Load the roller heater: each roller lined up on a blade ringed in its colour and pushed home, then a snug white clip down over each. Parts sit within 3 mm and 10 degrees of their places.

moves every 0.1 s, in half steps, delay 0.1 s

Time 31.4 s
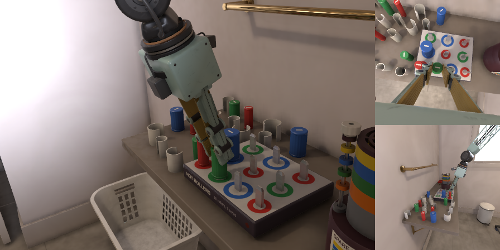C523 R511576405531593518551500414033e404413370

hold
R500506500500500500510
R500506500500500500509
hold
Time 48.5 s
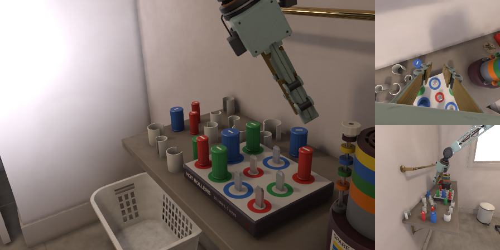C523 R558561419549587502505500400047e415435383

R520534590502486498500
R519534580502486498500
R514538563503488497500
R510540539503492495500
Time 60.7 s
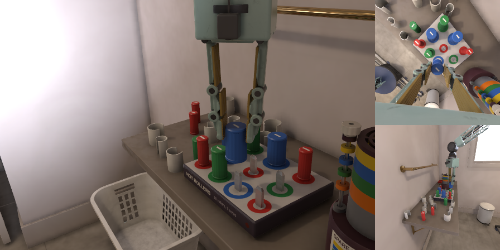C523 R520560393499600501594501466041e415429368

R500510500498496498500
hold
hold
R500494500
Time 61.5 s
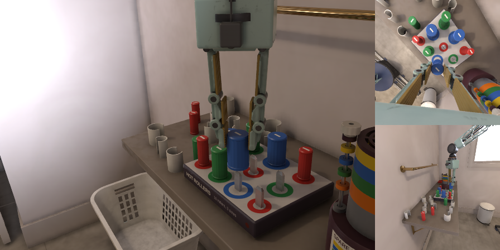C523 R520562392500600499595500469041e415429369

hold
R500510500500502500500
R498520500
R500526500500502500500
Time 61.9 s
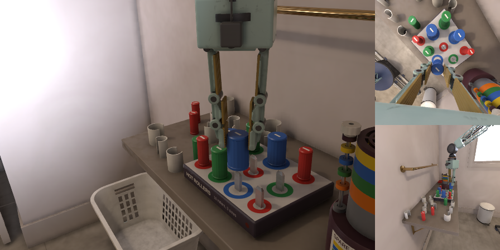C523 R520562392499600499595500469041e415430369

R500526500
R500534500
R500544500
R500540500
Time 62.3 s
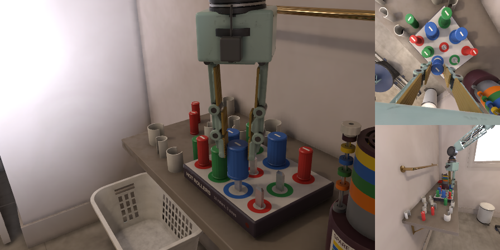C523 R520568392500600499595500468041e417433370

R500530500
R500518500
R500512500
R500506498
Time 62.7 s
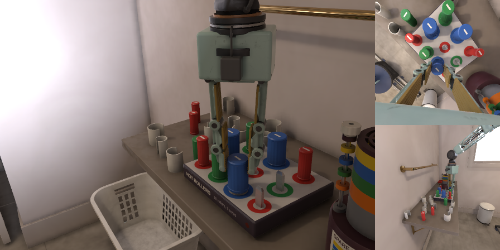C523 R520575392499600499595500468041e418436370

R500502498
hold
hold
R500500500500500500510
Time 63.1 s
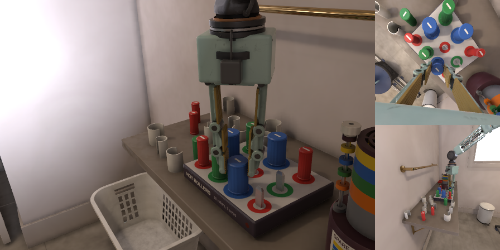C523 R520576392500600499595500468041e419436370

R500500500500500500509
hold
hold
hold
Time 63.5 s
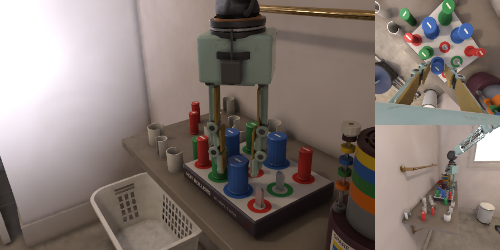C523 R520576392500600499595500468050e419436370

hold
R498484500
R498456500
R498422502
R499400506500504500500
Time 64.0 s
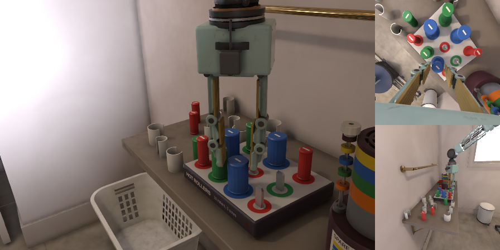C523 R520570392500600499595500468050e418434370

R494398522500508500500
R489406543500510500500
R482444569498510502500
R477492591498512502500
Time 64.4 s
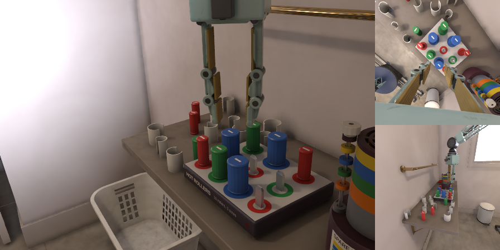C523 R519550398501600500593499463050e412424371

R476530604500512502489
R474540606500512502500
R474536606500512500500
R472538606502512500500
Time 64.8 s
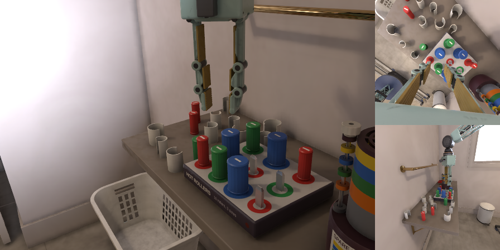C523 R514554420499600499589500454043e410427383

R472538606502512500500
R474534606502512500500
R474536606502512500500
R474536604504512499500
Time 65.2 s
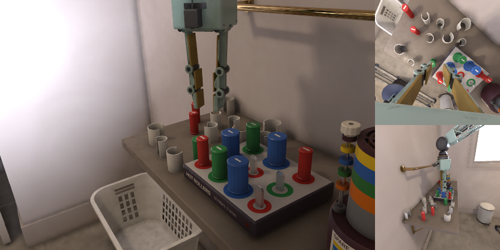C523 R509562442499600498585500447039e409434396

R474536604504512499500
R474538606504512499500
R474536604502512500500
R476532597502510498500
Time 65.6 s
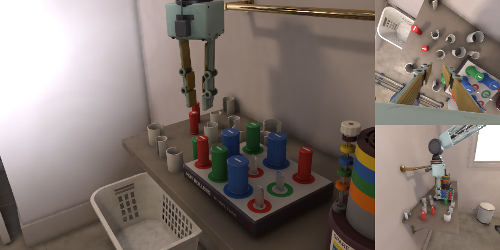C523 R504570464499600499579500439039e408444409

R479528582502506498500
R483522563
R491516541504500499500
hold
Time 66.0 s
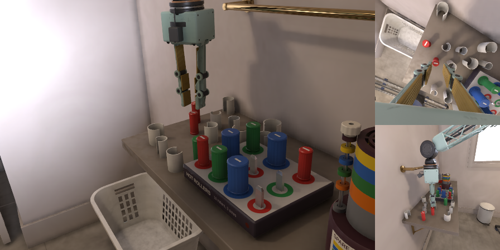C523 R501575480500600498577499436039e406454420

R500500502
hold
hold
R500528500
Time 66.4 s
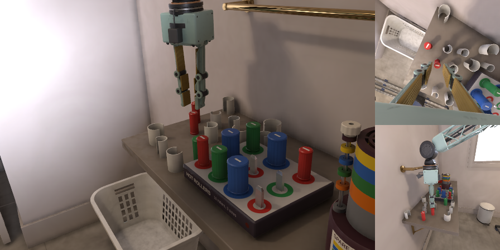C523 R501575481500600500577500436039e405455421

R500554500
R500562500
R500540500
R500514500
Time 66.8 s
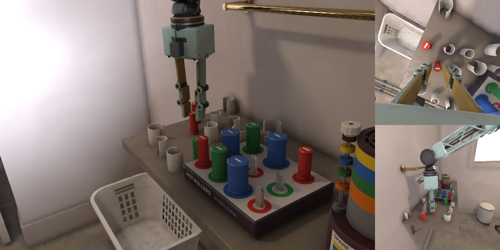C523 R500585481500600500577500436039e407459422

hold
hold
R500500500500500500461
hold
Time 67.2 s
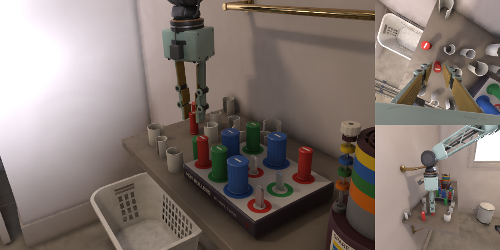C523 R500586481500600500577500436039e407460422

hold
hold
R500494500
R502472498500502500500
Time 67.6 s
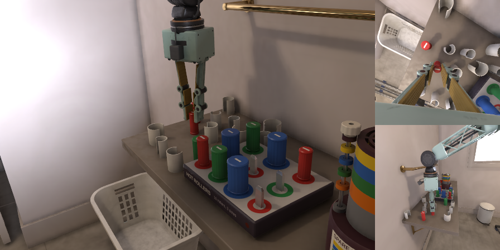C523 R500586481500600500577500436026e407460422

R505444493500504500500
R511422475500508500500
R517418457500510502500
R527426437500510502500
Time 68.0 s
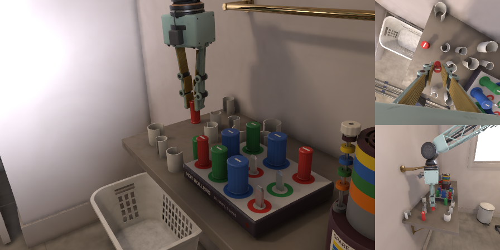C523 R502574478501600500574499433026e406454420

R535438425500508502500
R538454414498508502500
R540466409498510502500
R541476407498510500500
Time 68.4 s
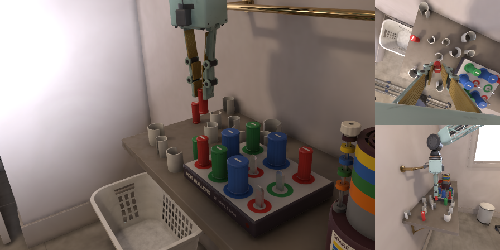C523 R509562462500600501570501428026e408444409

R541478405498510500500
R543482405498510500500
R543486405498510500500
R543488405498508498500
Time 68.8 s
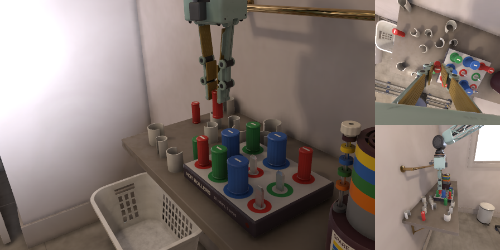C523 R517558442499600501564501423026e412441398

R543488405498508498500
R543492405498510498500
R543498405500510500500
R538512414500508500500
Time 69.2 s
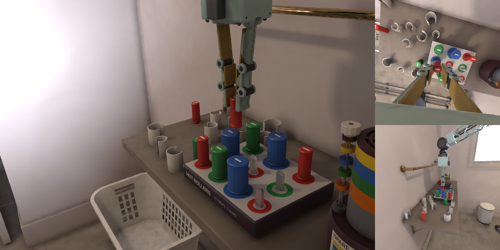C523 R525556421500600501559501419026e416440386

R533526425498508498500
R520538453498506498500
R511538477498504498500
R505524493
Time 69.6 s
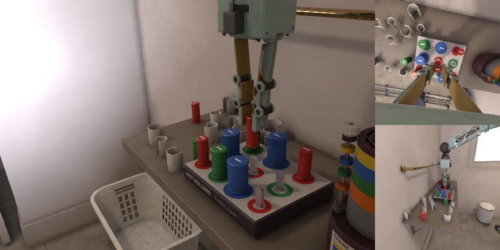C523 R530561407499600501555501416026e421445377

R502510500498502498500
hold
hold
R498506500
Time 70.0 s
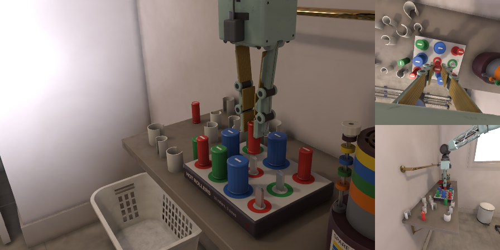C523 R531564407500600500554500416026e421446377

R498512498
R500522500
R500526500
R500536500
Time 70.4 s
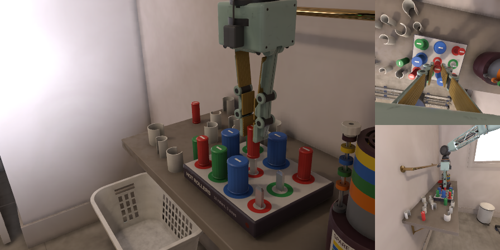C523 R531567407500600500554500416026e422447378

R500540500
R500538500
R500530500
R500520500
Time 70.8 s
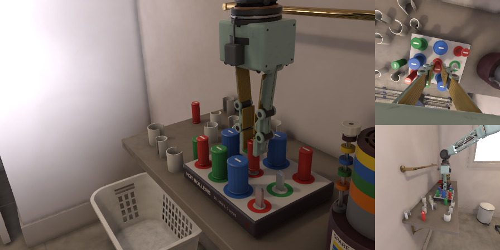C523 R531574407500600500554500416026e423451378

R500514500
hold
hold
R500506500500500500510
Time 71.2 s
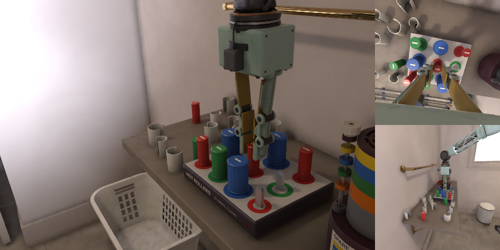C523 R531576407500600500554500416026e423451378

R500506500500500500509
hold
R500506500
hold
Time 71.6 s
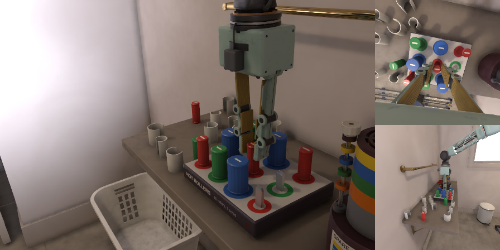C523 R531576407500600500554500416035e423451378

hold
R500494500
R500470500
R498444502
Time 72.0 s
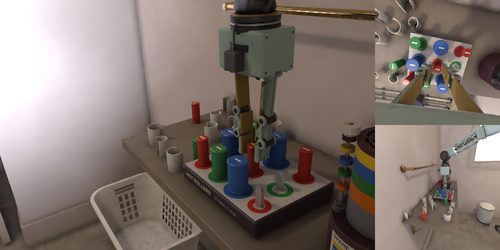C523 R531576407500600500554500416035e423452378

R497414507502498498500
R496406517
R484418540502500498500
R478446568502500498500
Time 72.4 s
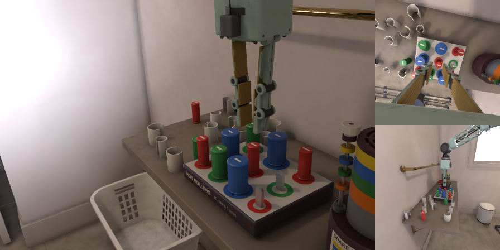C523 R530559409502600501555500416035e420443378

R470480588502498498500
R468504595502498498504
R466520599
R467520601503500497500
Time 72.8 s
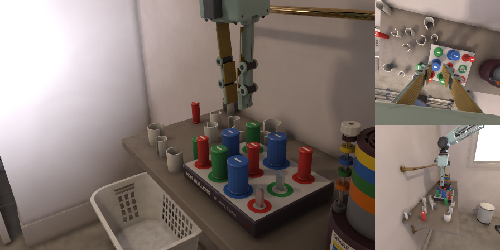C523 R524555428504600502555500417035e415437386

R468518599
R466514597503498497500
R467516601503498497500
R465518602503498497500
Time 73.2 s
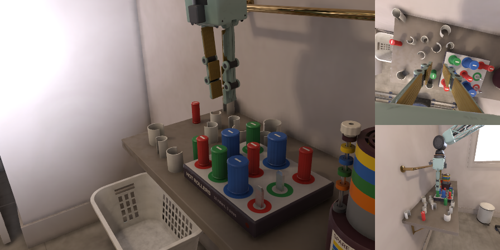C523 R518559449506600503556499417039e411439398

R466516599505498497500
R466520599
R466518597503500497500
R467518601503500497500
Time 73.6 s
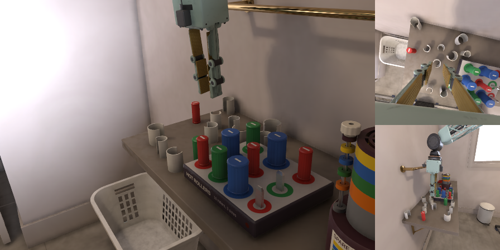C523 R512563470507600505556500417039e407443410

R466516599505498497500
R468518597505498497500
R469526591503498497500
R474530579503498495500
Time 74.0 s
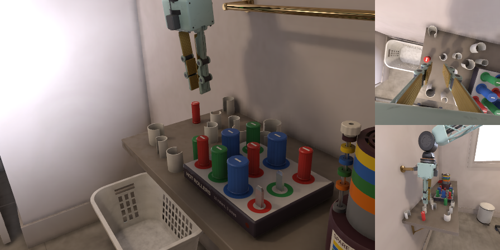C523 R505567491509599506557500418039e403450421

R483540553
R492538528
R498524509504500499500
hold
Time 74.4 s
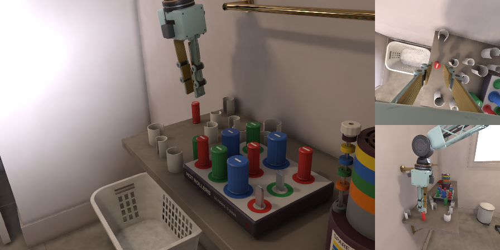C523 R502574501511599507557499418039e401457429

R502496498
hold
R500508500
R500532500
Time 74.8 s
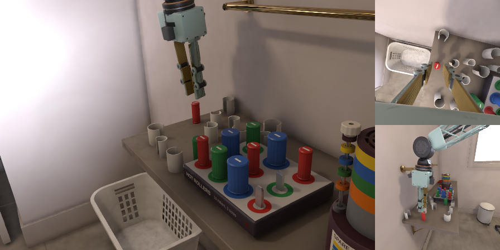C523 R502574501511599508557500418039e401456429

R500558500
R500562500
R500540500
R500516500
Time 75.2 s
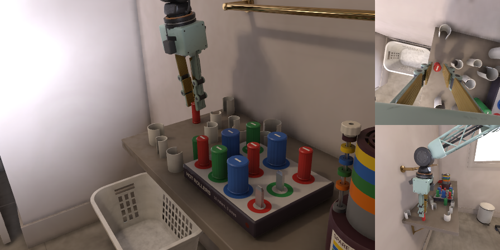C523 R502584501511599508557500418039e402461429

R500508500
hold
R500498500502500500461
R500500500
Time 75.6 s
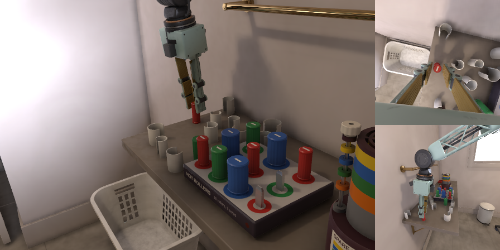C523 R502586501511599508557500418039e403462430

R500498500500500500500
hold
R500496500
R501470496500506500500
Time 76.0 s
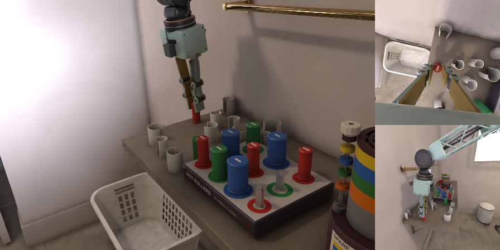C523 R502586501511599508557500418026e403462429

R503442485500514500500
R508420461500524500500
R517422435500530500500
R520434414498532502500
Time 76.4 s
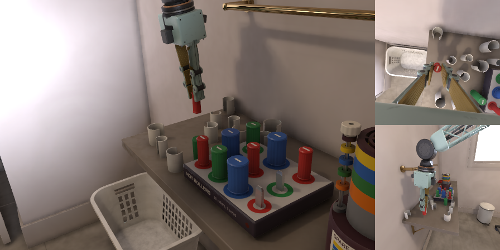C523 R503574496513599507547500412026e401453427

R522444403498532502500
R525458398498534502500
R526464394498534502500
R528472392497534503500
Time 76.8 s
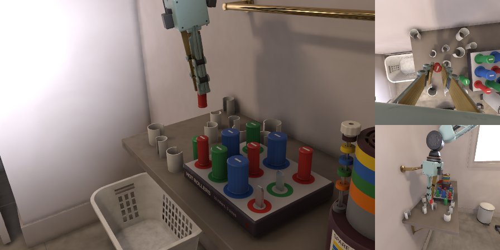C523 R508563476514599505524501403026e401438416

R526476392497534503500
R526478392498534500500
R527480390498534500500
R527484390498532500500
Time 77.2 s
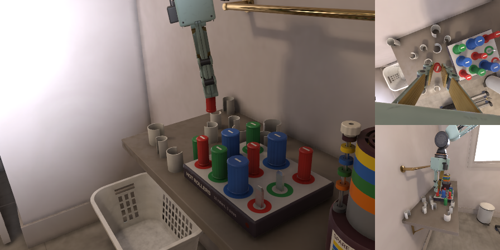C523 R512558453514599502499502400026e403430404

R525486390497532503500
R527486390496534501500
R527484390496534501500
R527488390498534500500
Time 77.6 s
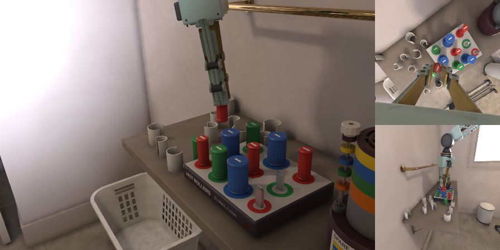C523 R517554429514599498475501403026e405424392

R528488392498532500500
R528488392498532500500
R527490390498534500500
R527500390498534500500
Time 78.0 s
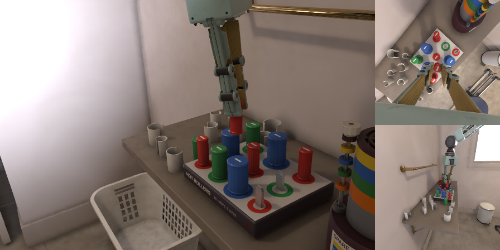C523 R522552406512599495453501412026e408422380

R526510392498532500500
R524528403498532498500
R521544418498530498500
R514552450496524499500
